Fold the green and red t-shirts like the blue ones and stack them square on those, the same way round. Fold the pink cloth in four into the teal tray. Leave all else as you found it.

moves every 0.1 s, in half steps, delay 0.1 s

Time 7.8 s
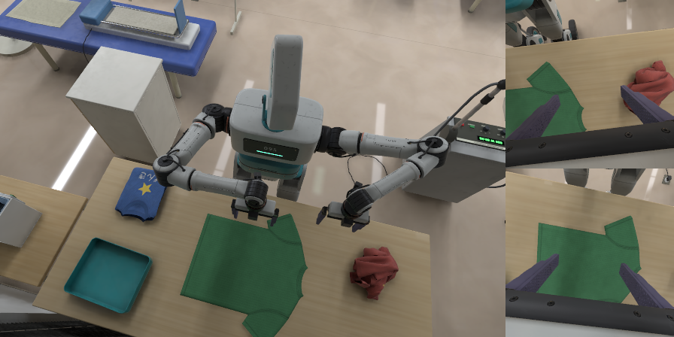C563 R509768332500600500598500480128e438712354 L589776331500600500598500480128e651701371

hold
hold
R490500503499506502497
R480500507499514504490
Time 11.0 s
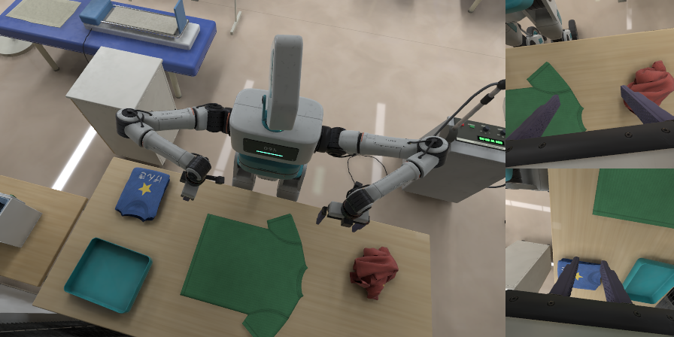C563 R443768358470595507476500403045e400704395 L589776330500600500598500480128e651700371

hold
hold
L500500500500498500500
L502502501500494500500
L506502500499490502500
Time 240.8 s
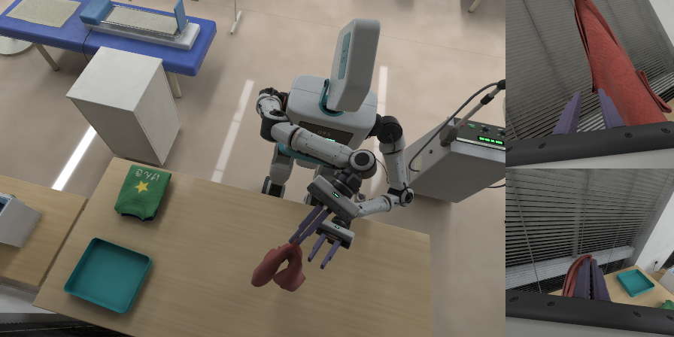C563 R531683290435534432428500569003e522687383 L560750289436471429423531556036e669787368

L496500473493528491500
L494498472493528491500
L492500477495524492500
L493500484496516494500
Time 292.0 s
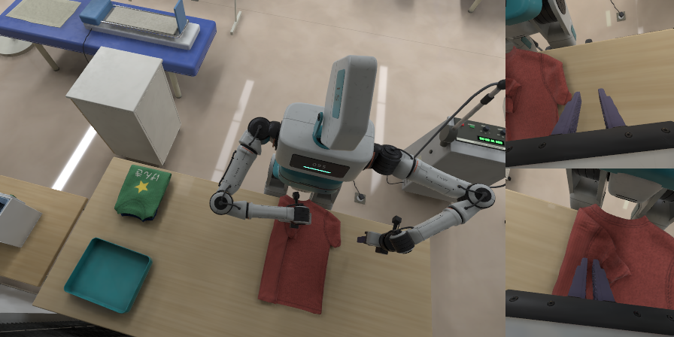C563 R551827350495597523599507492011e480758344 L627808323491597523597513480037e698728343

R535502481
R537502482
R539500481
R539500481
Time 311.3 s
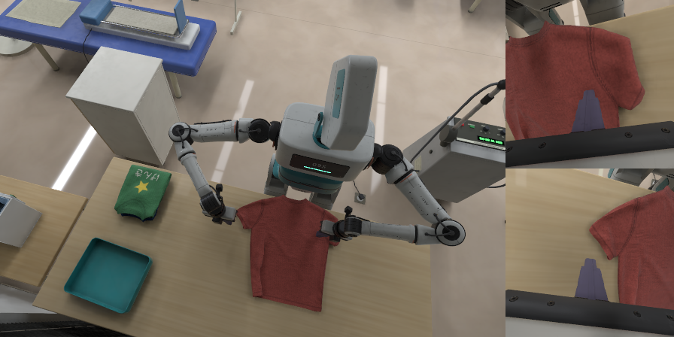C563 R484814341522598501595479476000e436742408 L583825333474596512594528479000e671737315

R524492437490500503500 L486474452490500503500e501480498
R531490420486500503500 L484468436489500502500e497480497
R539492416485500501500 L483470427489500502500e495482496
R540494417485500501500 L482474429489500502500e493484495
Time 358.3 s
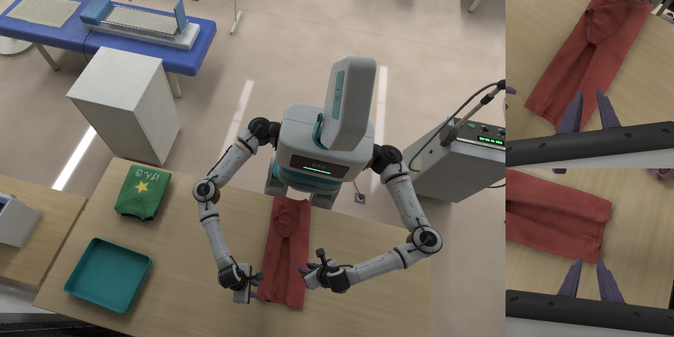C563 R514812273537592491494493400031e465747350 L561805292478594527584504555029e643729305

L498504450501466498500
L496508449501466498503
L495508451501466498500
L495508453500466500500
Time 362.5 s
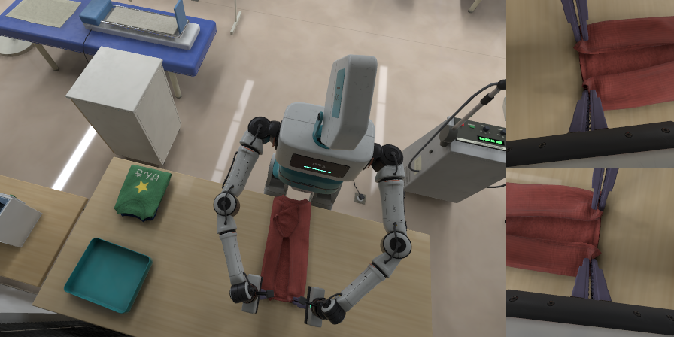C563 R522828271535593504483510402004e483752341 L553828266468593516518490598003e628743304

hold
R499504502500500500490
hold
hold
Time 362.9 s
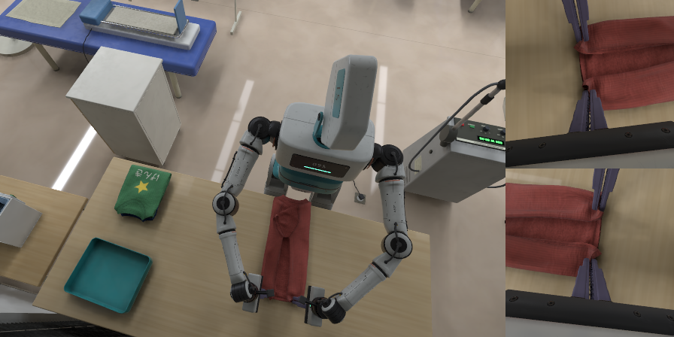C563 R523828271535593503483510402004e482753341 L553828266468593515517490598003e628743304

R499494502497500501500 L501494503496500500500
R499484504490500503500 L502482505491500501500
R501470509484500502500 L503468510484498502500
R501458513480500503500 L501458513480498503500
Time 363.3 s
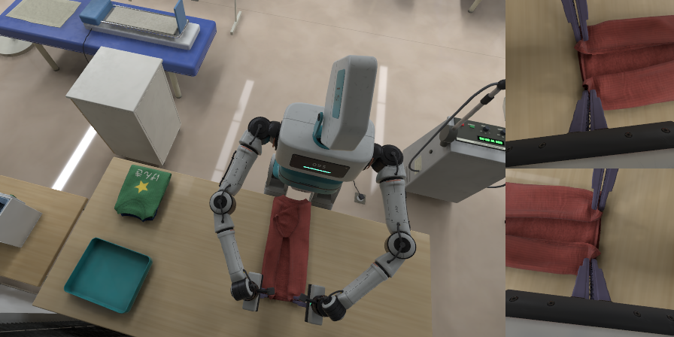C563 R522826272534594499483505402004e475751344 L554826266468594511517495598003e634739304

R502452516477500504500 L502452516477500504500
R504450519477498504500 L504450519477502504500
R504450523478498502500 L503450525476500506500e542444508
R502450529475500503500 L502450529476500506500e532438510
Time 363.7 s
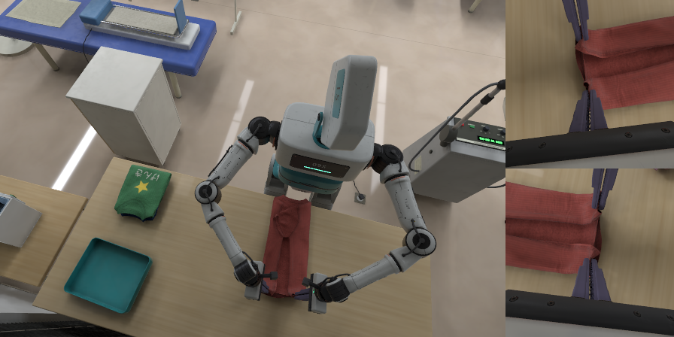C563 R523816275531593482483487402004e462747353 L555816270465593494517513598003e644727305

R502452533473500503500 L500450532475500503500e527444513
R503454536475498503500 L501456537475500503500
R503456537475498503500 L500458539474500505500
R503464542475500503500e466482543 L502464539477500504500
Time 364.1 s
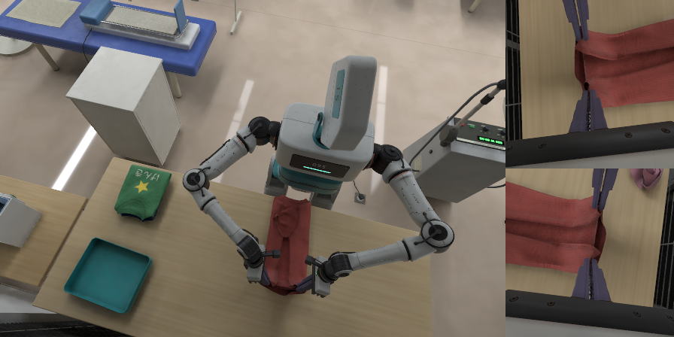C563 R523804284528588462484465408004e451743363 L555804279461588473516535592003e650717308

R503474537480500503500 L502472535481500504500
R503482527486500503500 L501482526486500503500
R501494513 L499492515
L499498504497500501500
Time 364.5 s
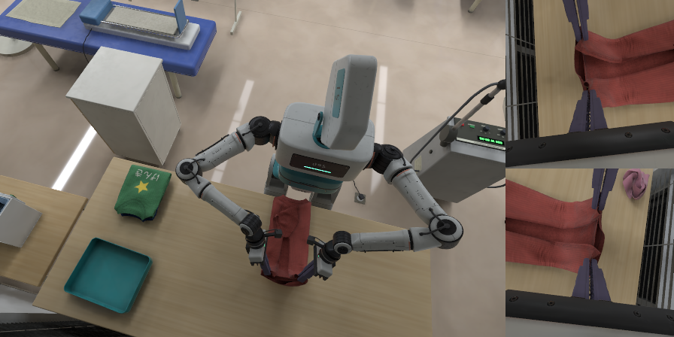C563 R524800290527584452485455412004e447742369 L555800284459584464515545588003e652715309

L500500500
hold
R500498500
B498500500
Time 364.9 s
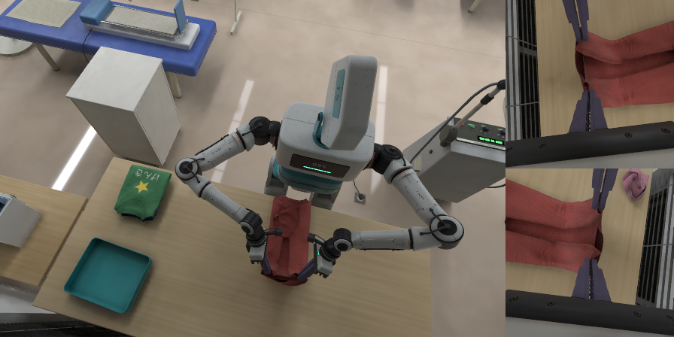C563 R524800290527584453485455412004e447742369 L555800285459584464515545588003e653715309

B489500500
L500500500498500499500 B476500500
R501498503497500501500 B462500500
L500496504 B452500500
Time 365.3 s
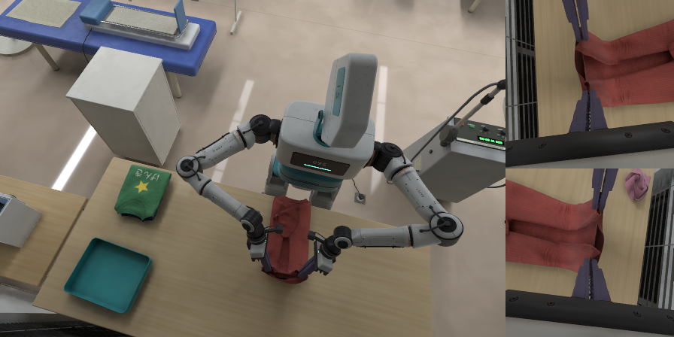C563 R525800296527584453485455412004e449742378 L557800291459584464515545588003e655715318

B444500500
B440500500
B440500500
B443500500
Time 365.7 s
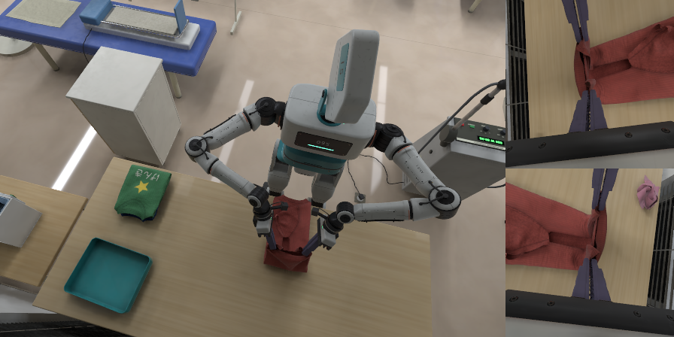C563 R531800320526584452485454412004e455742403 L562800315459584464515546588003e661715343

B450500500
B460500500
B472500500
B486500500
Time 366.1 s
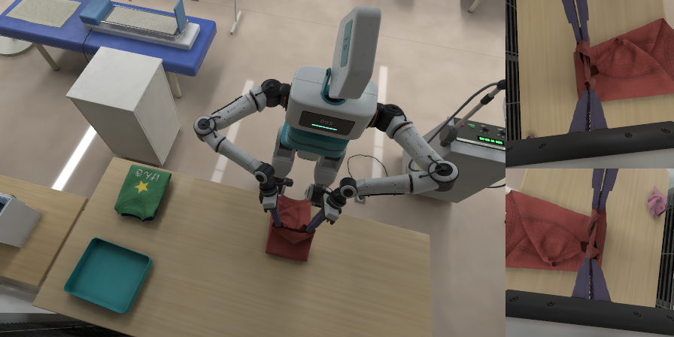C563 R536800340526584452485454412004e460742421 L567799335459583463515546588003e665715361

hold
hold
hold
hold
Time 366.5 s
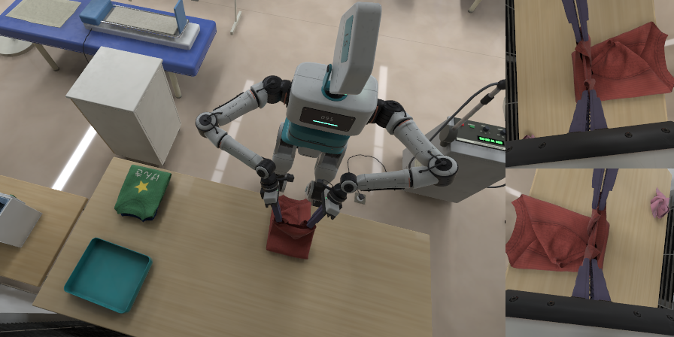C563 R536800342526584452485455412004e460742421 L568800337459584464515545588003e665715361

hold
hold
hold
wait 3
R499506515 L499506513
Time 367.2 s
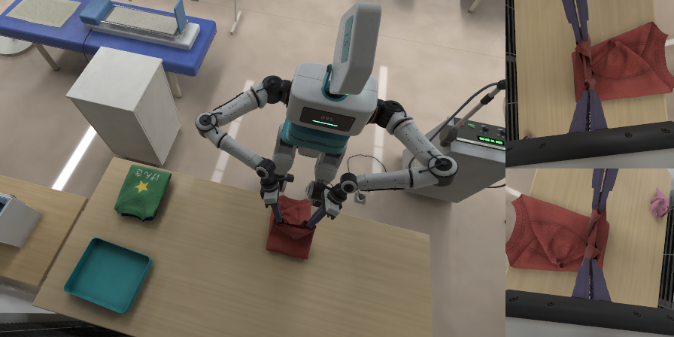C563 R536800342526584452485454412004e460742421 L568800337459584464515546588003e665715361

R499512530 L500512528
R500518545502500501500 L500520545502500501500
R499524553503500499500 L501526554503500499500
R501528554503500499500 L503530553503500499500
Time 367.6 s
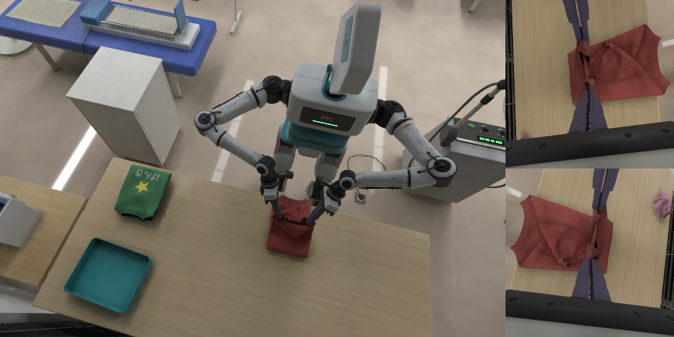C563 R536803349526584453485455412004e457743426 L568803344459584464515545588003e664718360

R504530551504500500500 L504532551504500500500e490516494
R506532545507500498500 L506534545507500498500
R505536543509500499500 L508536541507500498500
R506536539509500499500 L506536539507500498500
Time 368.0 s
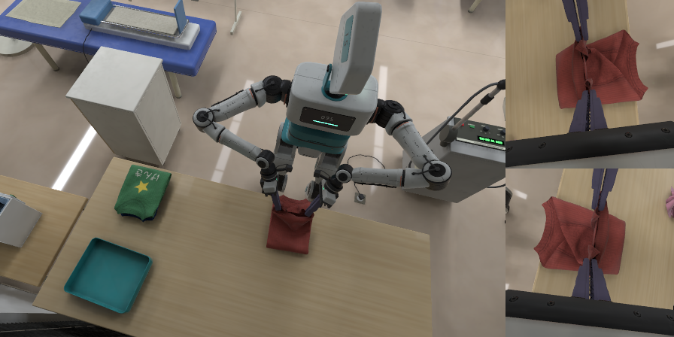C563 R537810360527585456484458410004e456746431 L569810354460585467515542590003e662722359

R505536536509500499500 L505536536507500498500
R505534532507500498500 L507536533510500497500
R504534527507500498500 L506532528510500497500
R506530524509500499500 L504530523509500499500
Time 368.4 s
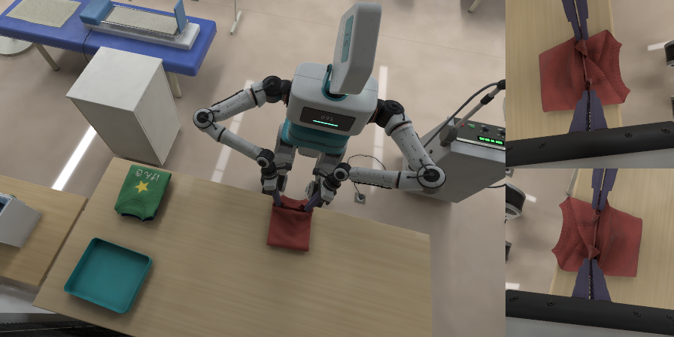C563 R538818368528588461484465408004e456749433 L570818363461588473516535592003e661728358

R503526520509500499500 L503528520509500499500
R502522516509500499500 L503520514507500498500e496506499
R501516509507500498500 L503514510507500498500e494500500
R500506504 L500508504
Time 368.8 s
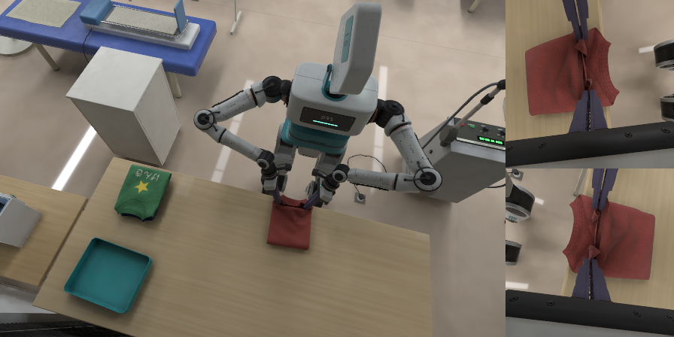C563 R539823371529590466484470406004e456751432 L571823366462590478516530594003e660730358

hold
R500500500
hold
hold
hold
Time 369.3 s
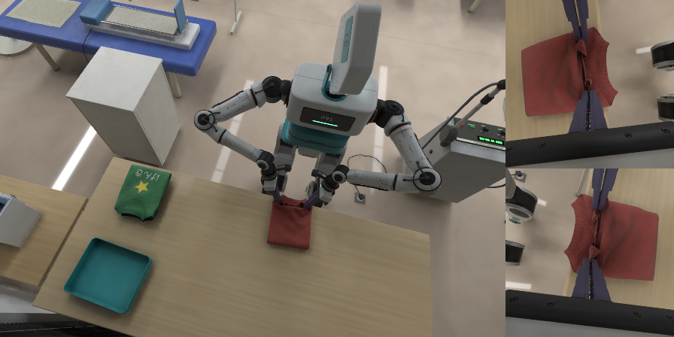C563 R539823372529590467484471406003e456751432 L571823366462590479516529594003e660730358

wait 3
R500500500500500500510 L500500500500500500510
R500502500500500500509 L501500503500500500509
R500502504 L500502504
R502502507503500499517e499492497 L502502507502500501517
R501502509 L501502509
R502500511503500499500 L502500511503500499500
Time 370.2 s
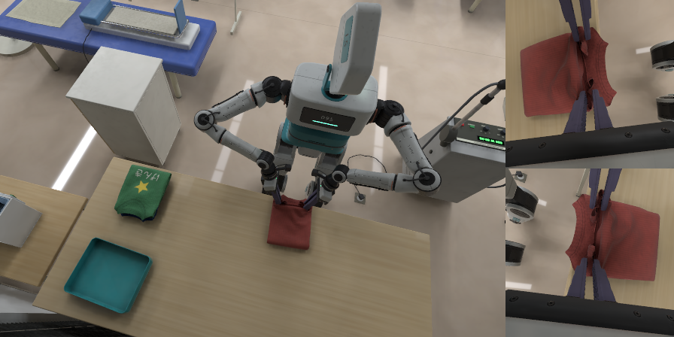C563 R539824373529590468483472406016e456750432 L571824367462590480516528595012e661731358

R503500520506500500500 L503500520505500498500
R504500527509500499500 L504500527507500498500
R507500533509498499500 L507502533509500499500
R506502534509498499500 L506502534509500499500
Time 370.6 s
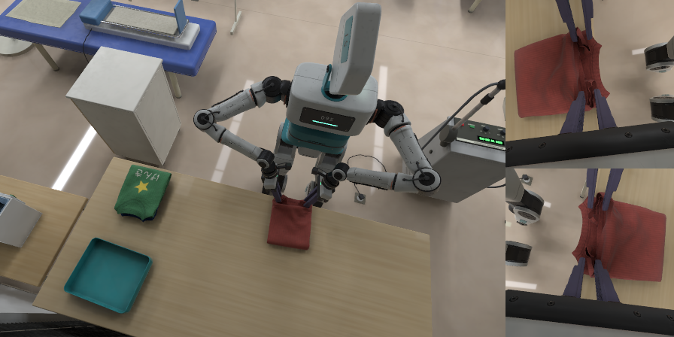C563 R540824377530591472483476404021e455750433 L572824372463591483516524596020e661731358

R507502533509500499500 L505500532509500499500e498496499
R505500526509500499504 L503498525510500497504
R499490513507500498500 L502490511510500497500
R497476501508500497508 L503476499507500498508
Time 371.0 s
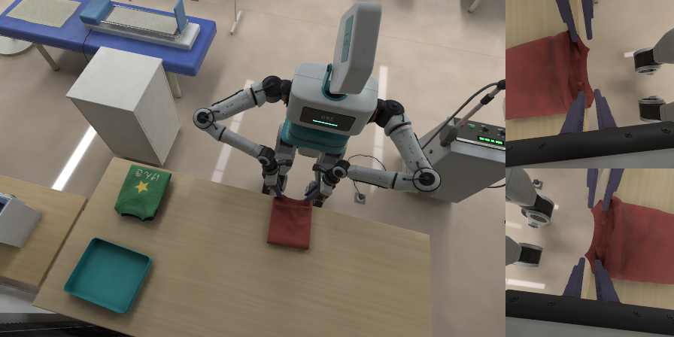C563 R541824384531593478484483403020e455749434 L573824378464593490517517597020e660730358

R495454490507500498500 L502454490507500498500
R494440483509500499500 L500440483507500498500
R495444481 L499444480506500500500
R496456483504500500500 L500456483504500500500e511464511
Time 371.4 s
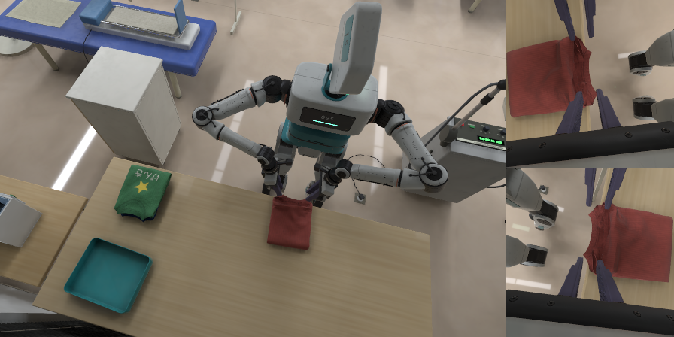C563 R540813381532593483483488402028e455744432 L573813376465593494517512598028e664721360

R497476490 L499476491
L499492497502500501503
hold
L500502500500500500500
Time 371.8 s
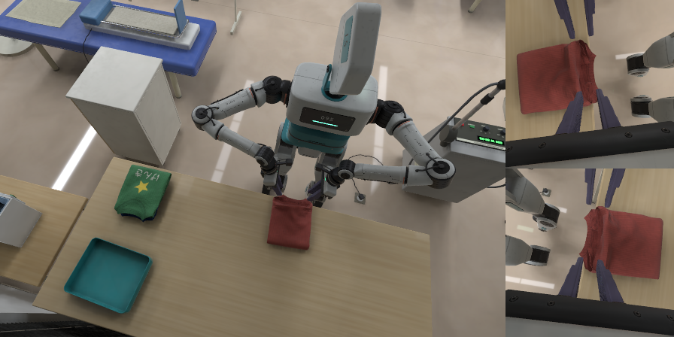C563 R539809380532594485483490402028e455743431 L573809374464593496517510598028e665718361

hold
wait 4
L501500498
hold
hold
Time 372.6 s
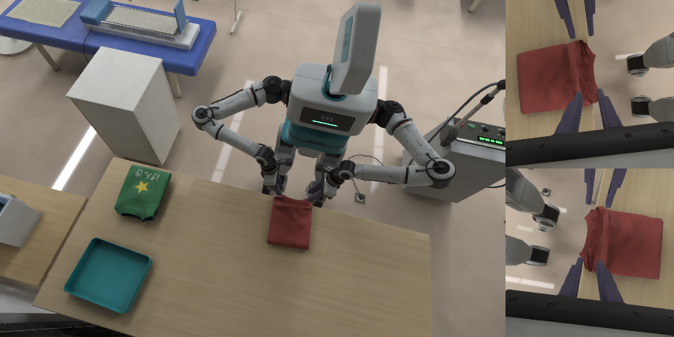C563 R539809380532594485483489402028e455743431 L573809374465593496517510598031e665718361

hold
R497506475504500500506 L494508476503500499503
R494514448507500498513 L485516449507500498510
R493522422511500498500 L479524426511500498500
R491526411514500497519e536508439 L477528414516500498518
